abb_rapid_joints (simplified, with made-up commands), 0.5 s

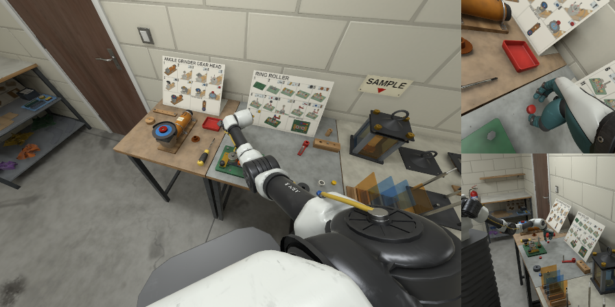R joints 44 5 42 -2 -50 9, 661 -297 35, -1 0 -100, 98 -18 -1, 35, tips 15 22 124, 24 72 125, 6 72 125, -10 40 66, -21 39 59. Torso joints 456. Base. Head -22 52. Camera 63 -33 701, 57 -23 -79, -38 -93 0
MoveAbsJ [43.7,4.7,41.9,-2.2,-49.5,9.2], v10, fine, tool0;
g_MoveTo 35.3;
Set_thumb [15.2,22.0,124.4];
Set_index [23.5,72.1,125.4];
Set_middle [6.1,72.5,124.9];
Set_ring [-9.9,40.4,66.0];
Set_little [-21.0,39.1,59.4];
Set_torso [455.9];
Set_base [0.0,0.0,0.0];
Set_head [-22.1,52.0];

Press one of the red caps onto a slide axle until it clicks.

MoveAbsJ [43.5,5.0,41.5,-1.6,-48.1,8.1], v10, fine, tool0;
g_MoveTo 33.4;
Set_thumb [15.1,23.1,124.5];
Set_index [23.5,71.2,125.6];
Set_middle [6.1,71.1,125.9];
Set_ring [-9.8,40.3,66.5];
Set_little [-21.2,39.1,60.1];
Set_base [0.1,0.0,0.0];
